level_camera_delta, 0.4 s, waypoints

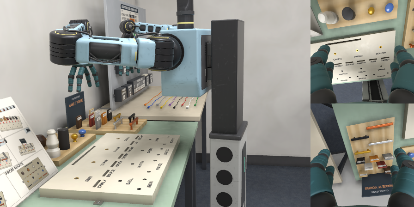R -133 156 1630, 0 100 0, -37 0 -93, 112, tips 19 -66 131, 19 66 131, -19 66 131, -19 -66 131. L -283 171 1263, 0 100 0, 37 0 93, 112, tips 19 66 131, 19 -66 131, -19 -66 131, -19 66 131. Base. Camera 1238, -1 19 98, 100 4 0

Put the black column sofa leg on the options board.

R500500500 L492516497500481500477t500485500i500514500m500514500r500486500 B500500500
